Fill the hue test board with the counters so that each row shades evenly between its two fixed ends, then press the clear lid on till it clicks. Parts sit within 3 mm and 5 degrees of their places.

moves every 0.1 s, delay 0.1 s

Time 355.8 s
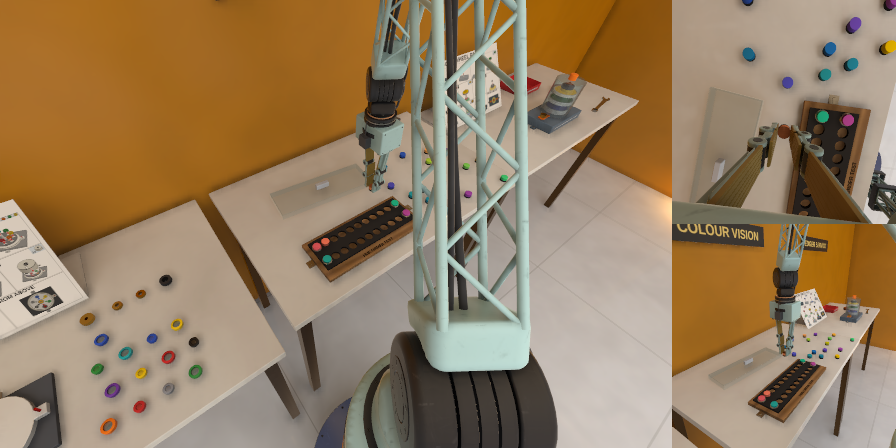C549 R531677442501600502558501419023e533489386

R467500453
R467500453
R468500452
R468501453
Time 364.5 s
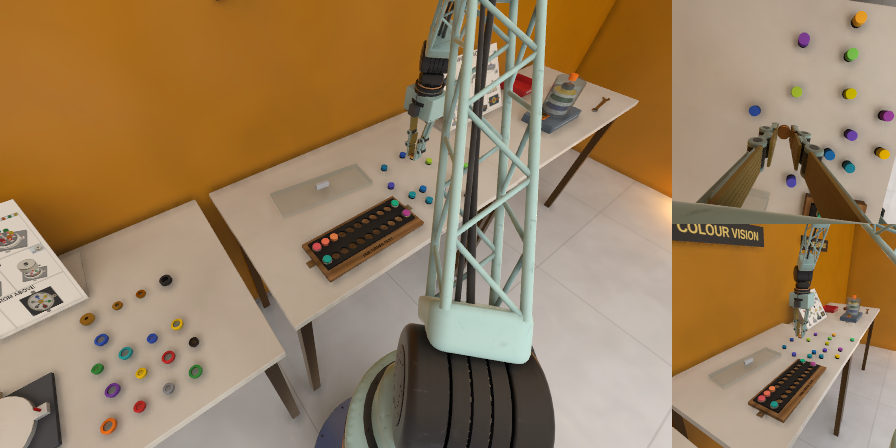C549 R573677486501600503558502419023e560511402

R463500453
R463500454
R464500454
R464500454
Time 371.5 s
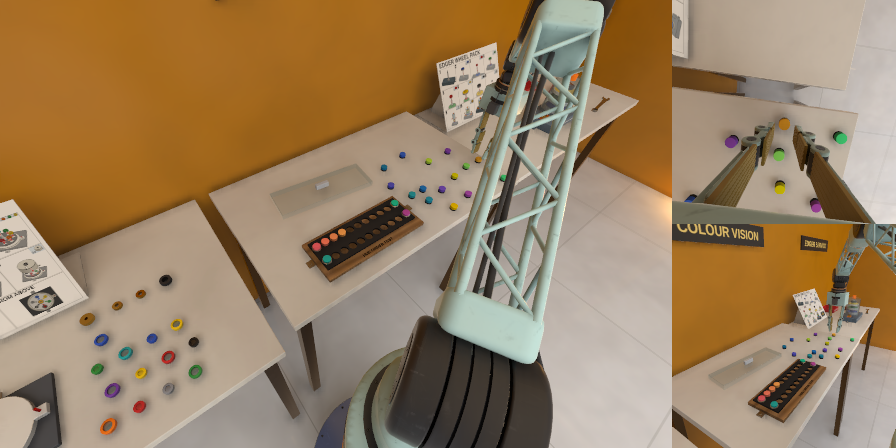C549 R644683499498600498558500419038e601542406

hold
R500502501
hold
hold
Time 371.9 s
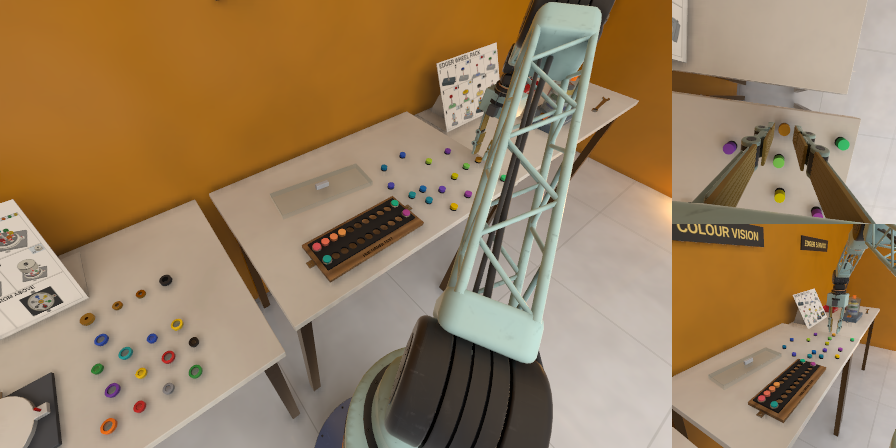C549 R645685500500600500558500419038e601544406

R500505500
R500510500500500499493
R500512500
R499510500
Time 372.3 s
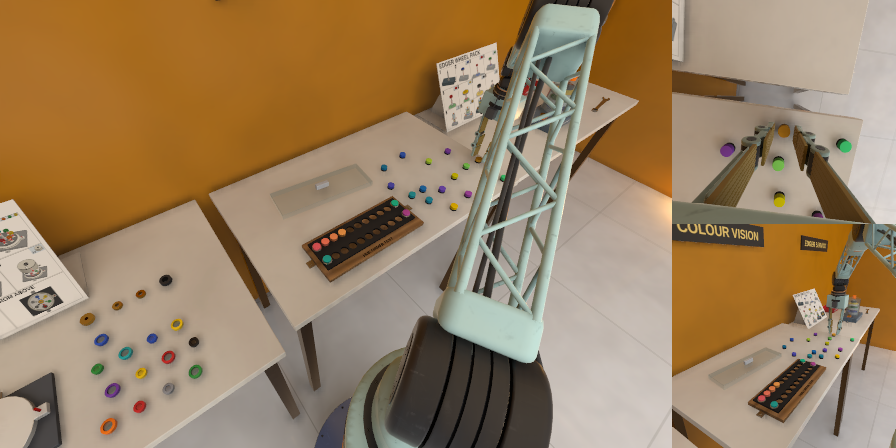C549 R645687500500600500558500419038e601545407

hold
hold
hold
R500500500500500500469
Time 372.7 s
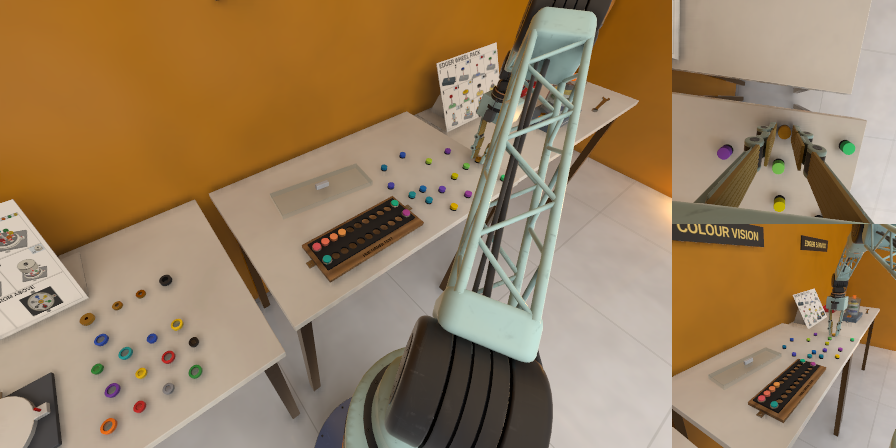C549 R645689500501600500558500419031e601546407

hold
hold
hold
R500499500
R500493500
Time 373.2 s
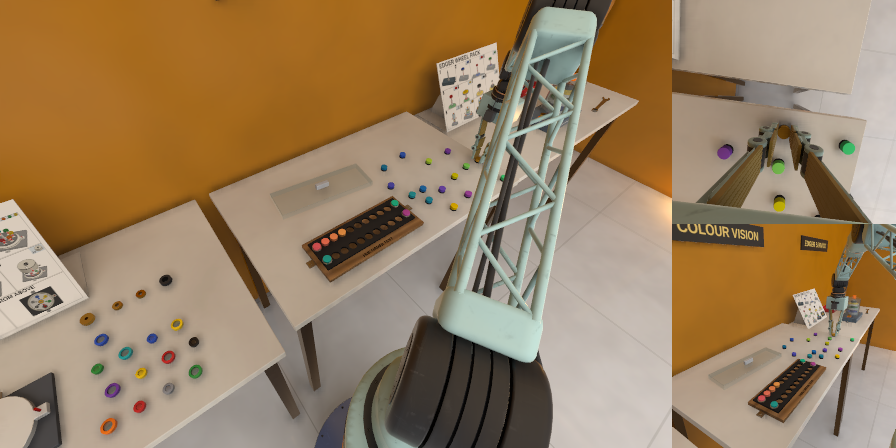C549 R645689500501600500558500419023e601546407

R498486499
R491477494
R482474487
R470476478
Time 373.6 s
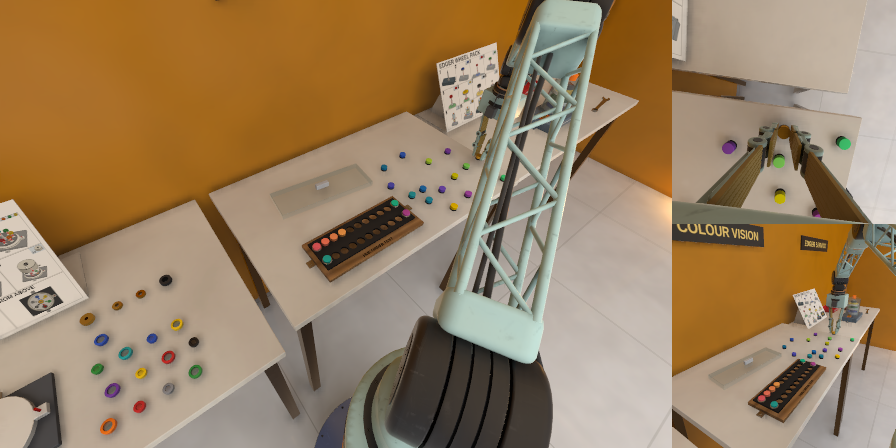C549 R643684499501600500558500419023e600541405

R460483471
R454492468
R453497468
R453500467
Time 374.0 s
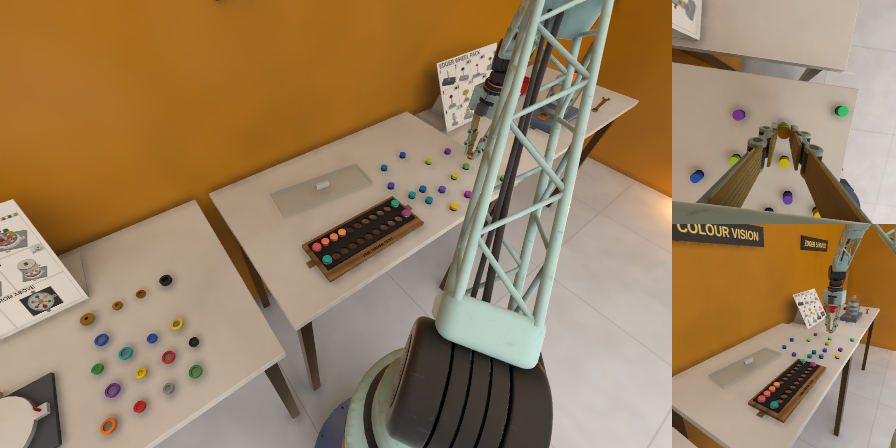C549 R628677488502600502558501419023e591521399

R454500467
R454500467
R453500467
R453500467
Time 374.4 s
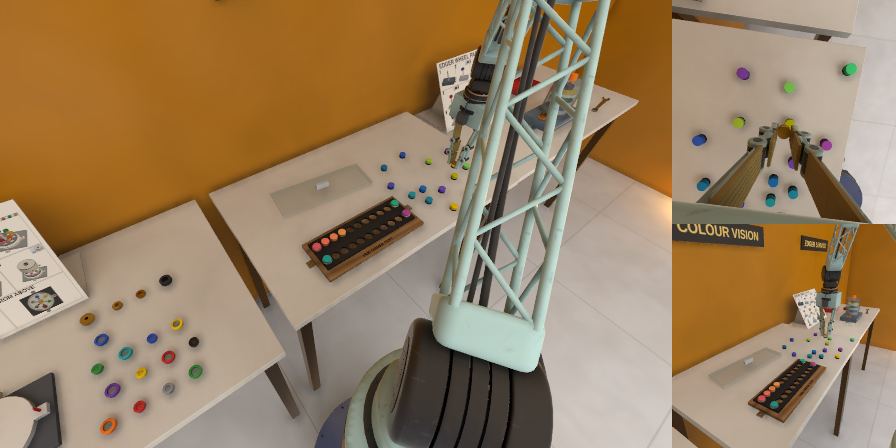C549 R609677475502600502558500419023e580508395

R453500467
R453500467
R454500467
R454500467
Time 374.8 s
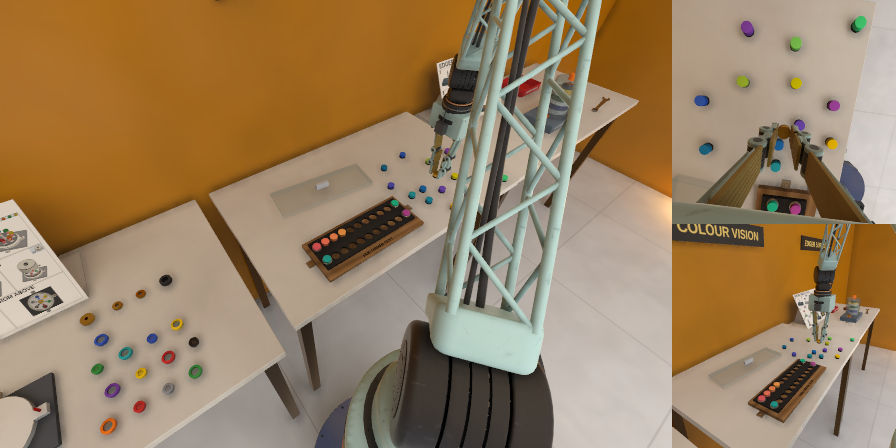C549 R589677461502600501558500419024e569498390

R453501467
R453501468
R453500468
R454500467
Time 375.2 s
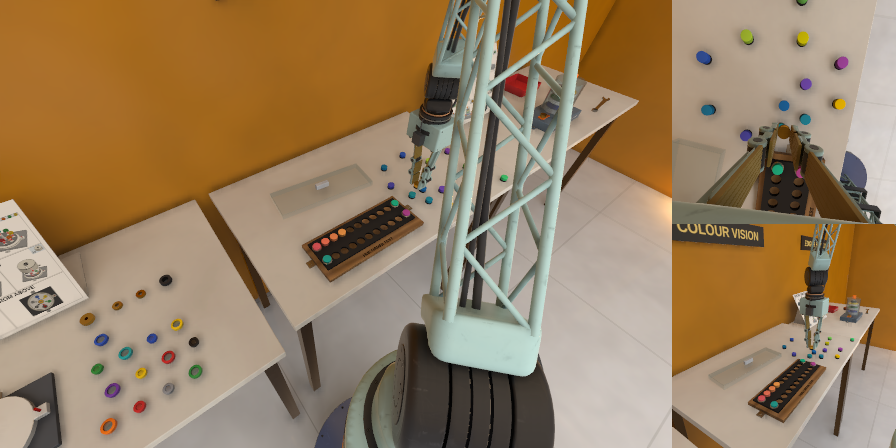C549 R569677447502600501558500419024e557491386

R453500467
R453500467
R453500468
R454500467
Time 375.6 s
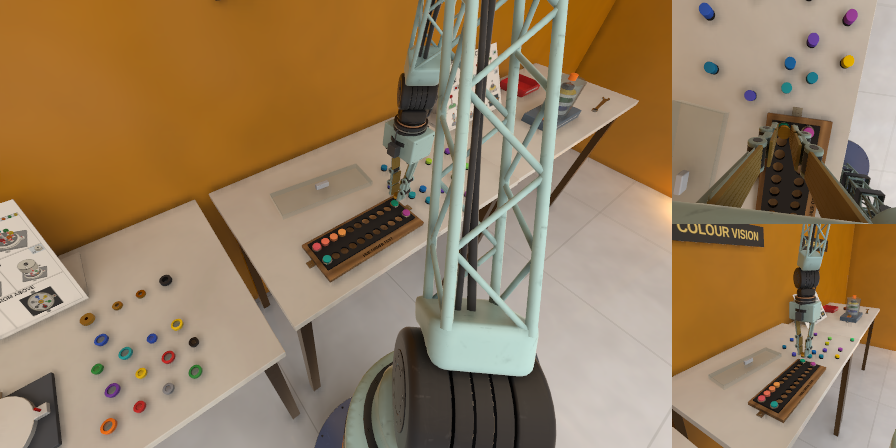C549 R550677433502600501558500419024e545485382

R454501467
R453501467
R454501468
R457503470
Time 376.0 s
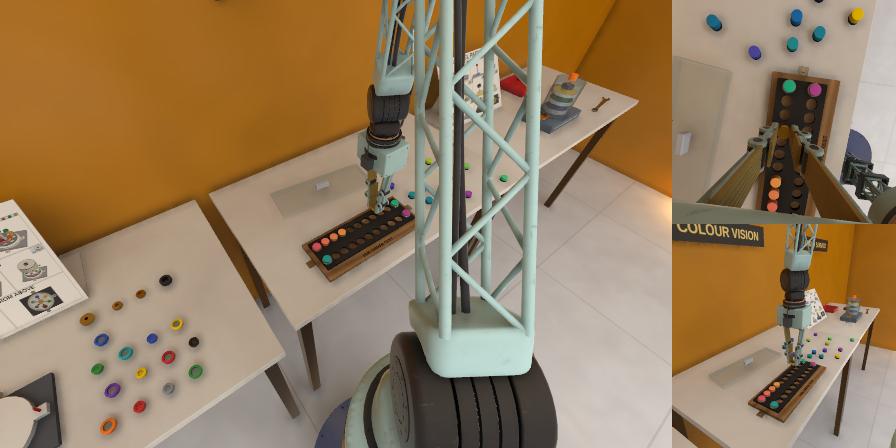C549 R530677419502600501558500419024e531481378

R463505474
R472507481
R481509488
R491510494
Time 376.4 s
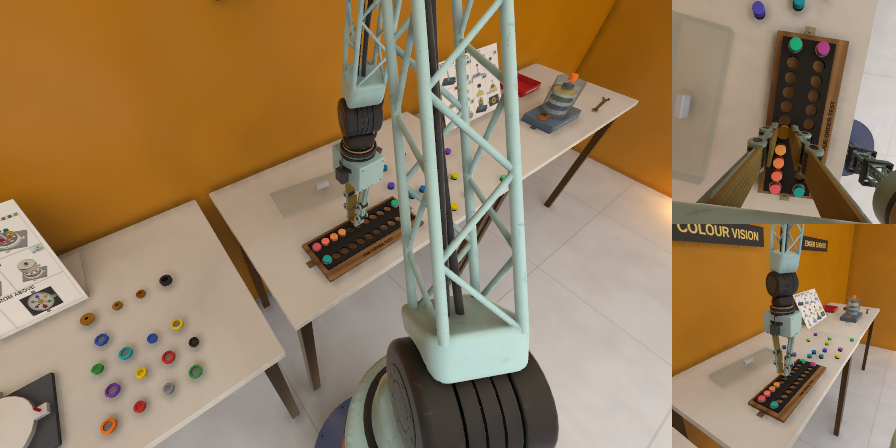C549 R515678408502600501558500419024e519480376

R497510498
R500508500
R500505501
hold
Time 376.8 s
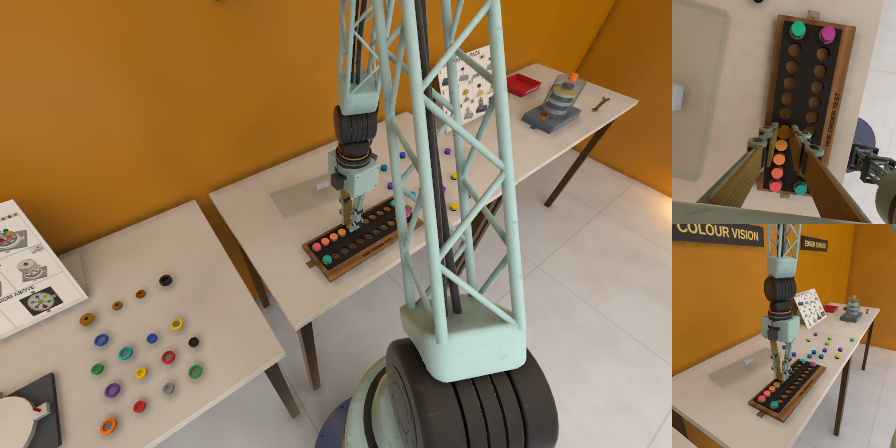C549 R513682406501600500558499419024e517483379

R500501500
hold
hold
R500502500
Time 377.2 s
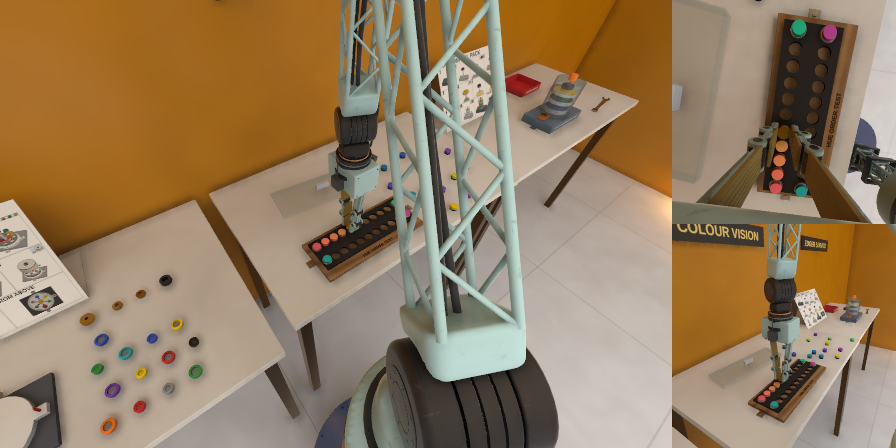C549 R513683406501600500558500419024e517484379

R500504500
R500507500
R500507500500500500514
R500505500
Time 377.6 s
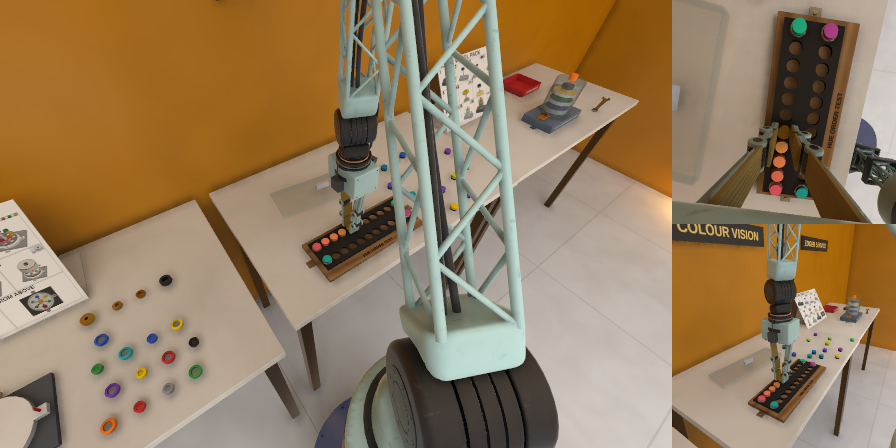C549 R513684406501600500558499419024e517485380

hold
hold
hold
R500495500
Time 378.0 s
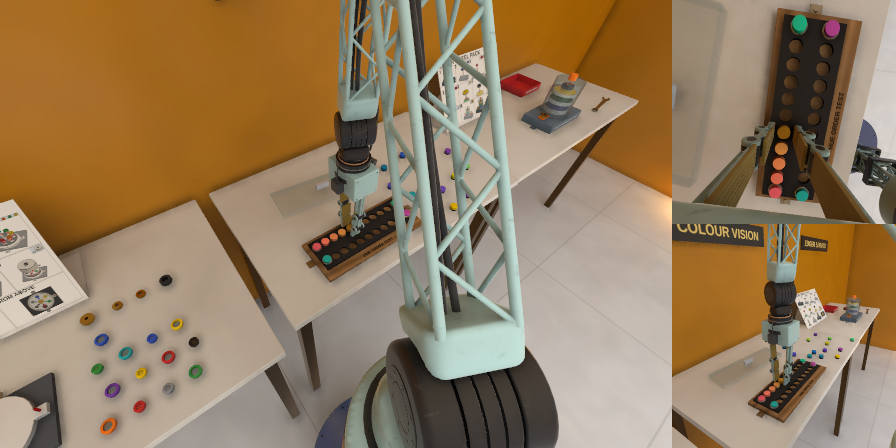C549 R513686406501600500558499419038e517486381

R502489501
R510484503
R521485507
R535490511
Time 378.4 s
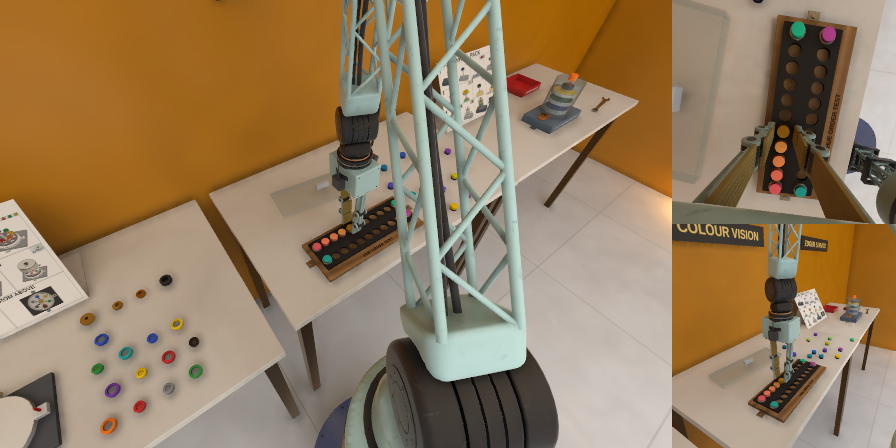C549 R514682407501600500558500419038e519483379

R547495514
R554499516500501500500
R555500517
R555501517
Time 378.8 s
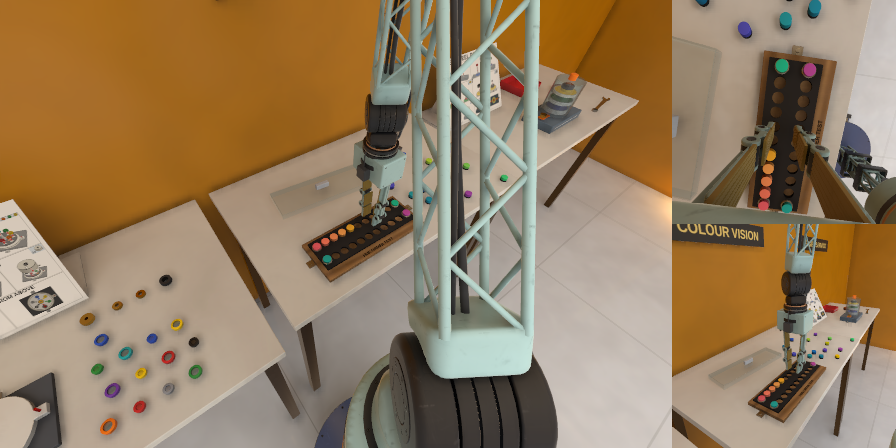C549 R532679412499600500558500419038e533481378

R556501518
R556500517
R556499517
R556500517
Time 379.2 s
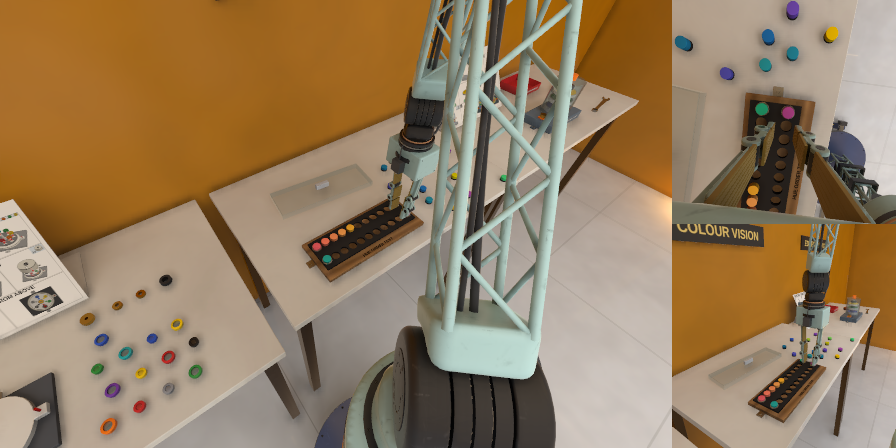C549 R555679419498600499558500418038e551483380

R556500517
R556501518
R556501517
R555503517
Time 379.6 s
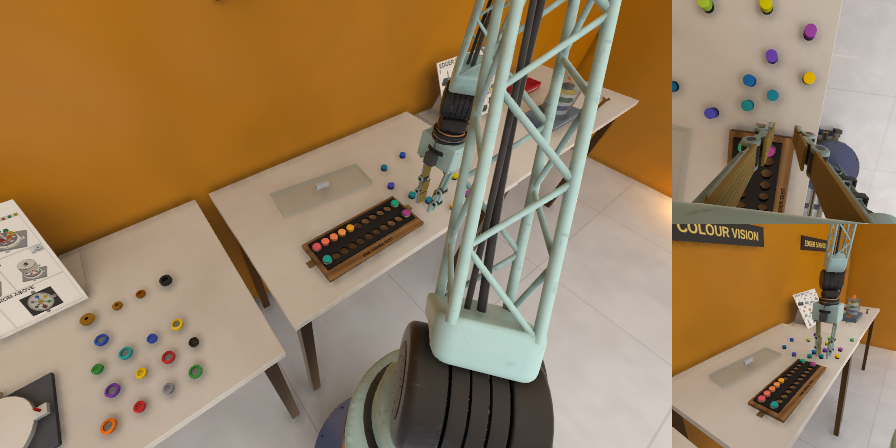C549 R578679426498600499558500418038e567487380

R551507516
R541511513
R530512510
R517510505
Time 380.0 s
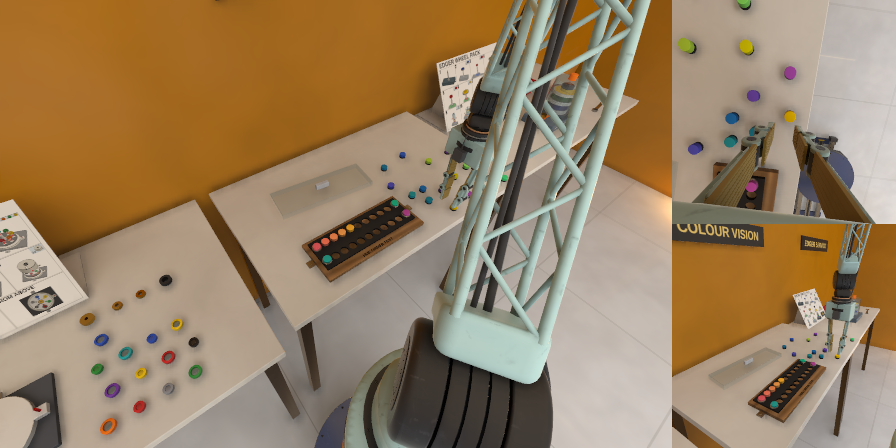C549 R599681433498600499558500418038e580493381

R508508503
hold
hold
hold
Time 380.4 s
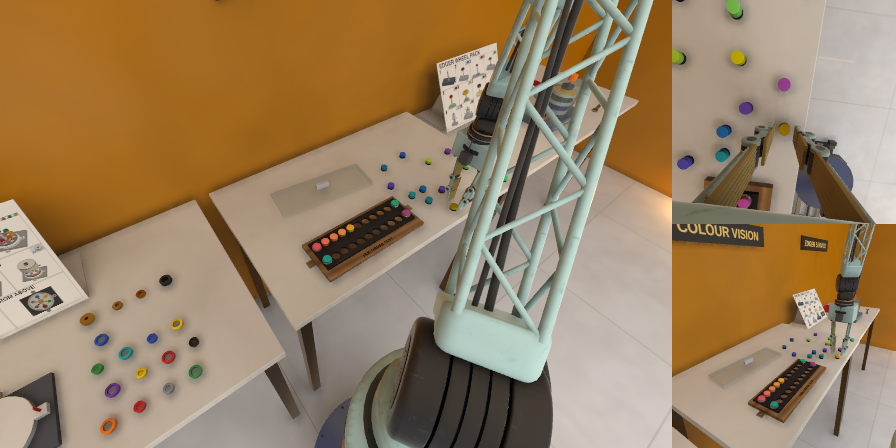C549 R604685434499600500558500418038e583496383

R500505500
R500511500500500500493
R500513500
R500509500
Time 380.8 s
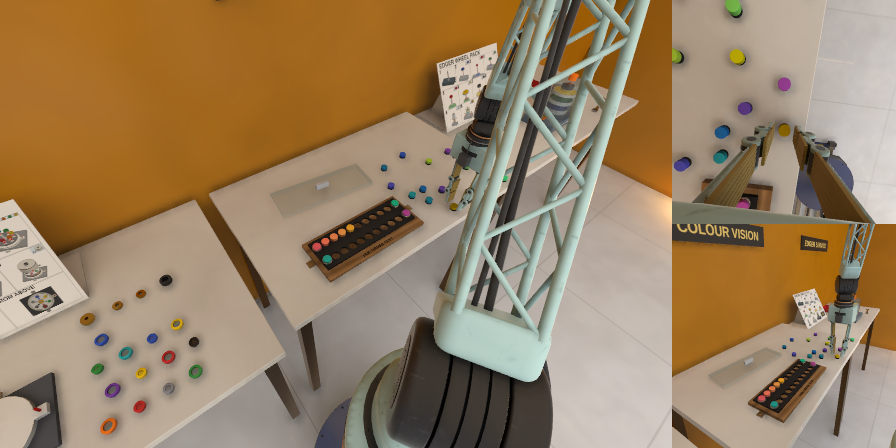C549 R603687434500600500558500418038e583497384

R500504500
hold
hold
R500500500500500500469
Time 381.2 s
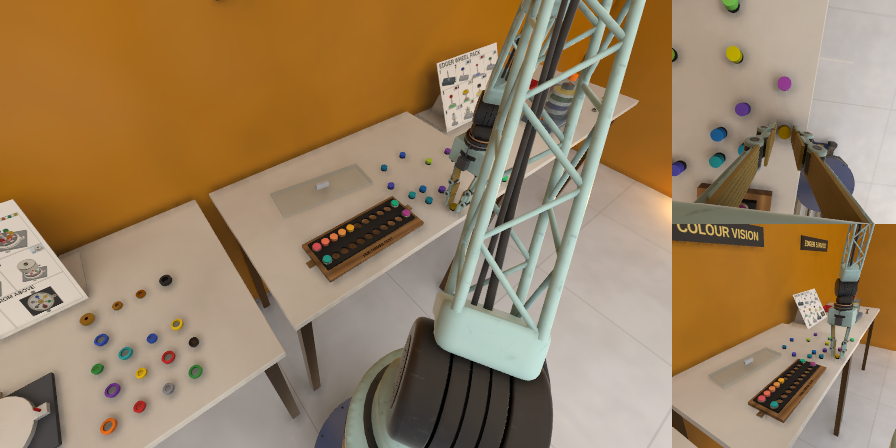C549 R603689434500600500558500418031e584499386

hold
hold
hold
R500499500
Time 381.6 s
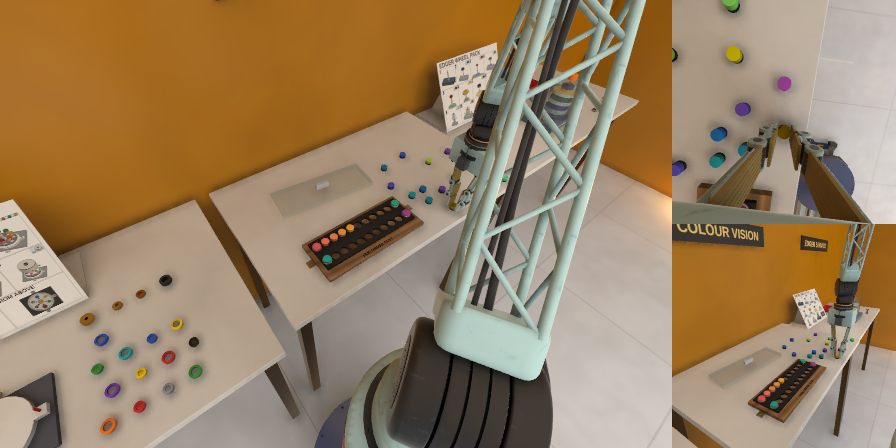C549 R603689434500600500558500418024e584499386

R499494500
R498487499
R490478497
R480473494
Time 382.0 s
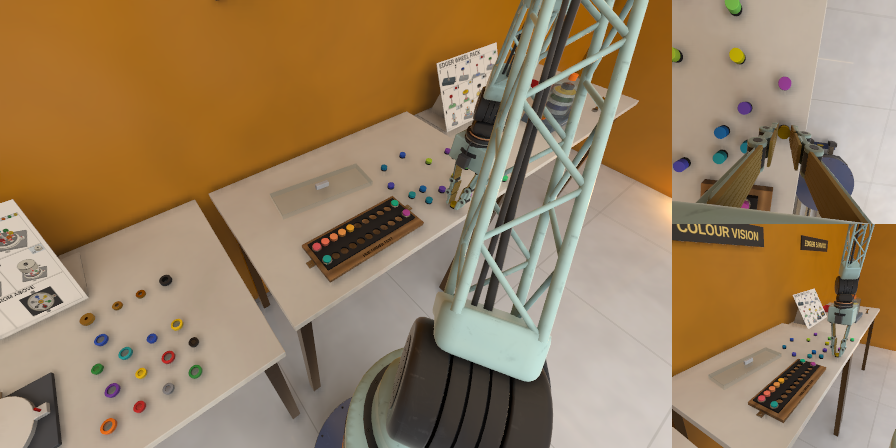C549 R603686434500600500558500418024e583497384

R465477491
R454484488
R448493487
R446497485
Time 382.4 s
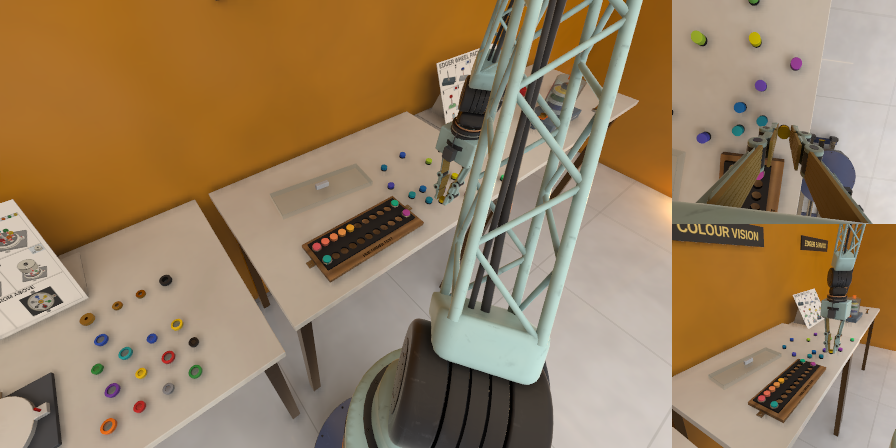C549 R587677430501600501558500418024e573488379

R446500485
R446501485
R446501485
R446500485
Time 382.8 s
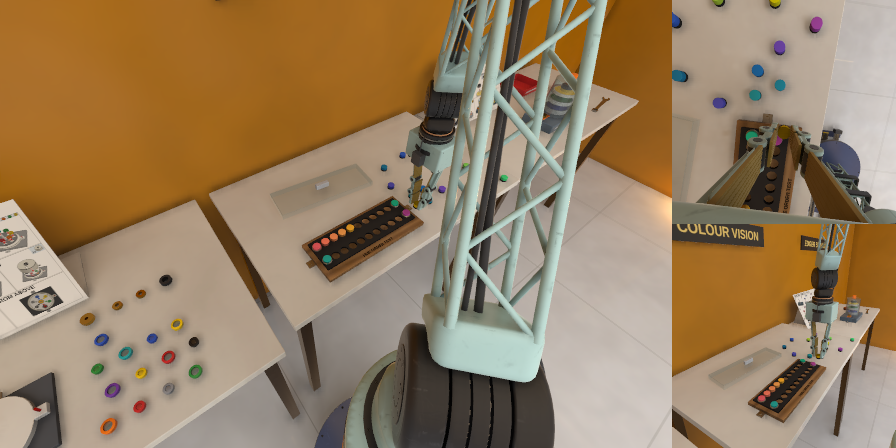C549 R565677424502600501558500418024e558483379

R446500485
R446500485
R445501485
R446501485
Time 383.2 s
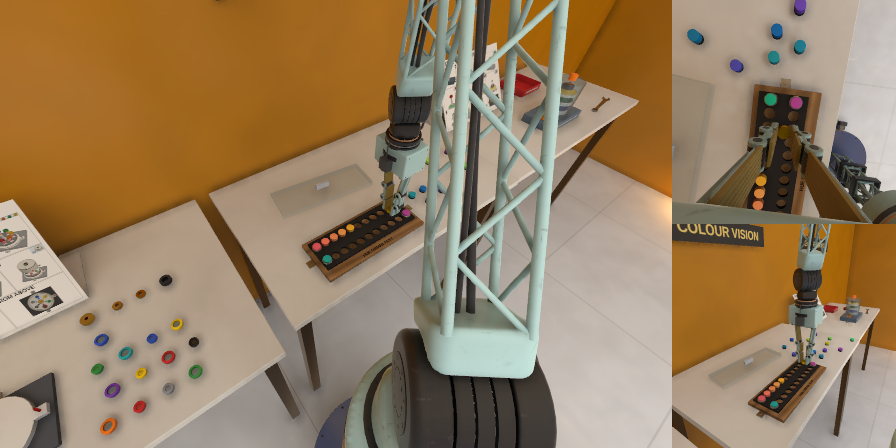C549 R542677417502600501558499418024e542481378

R451503486
R458505488
R469508491
R479510494
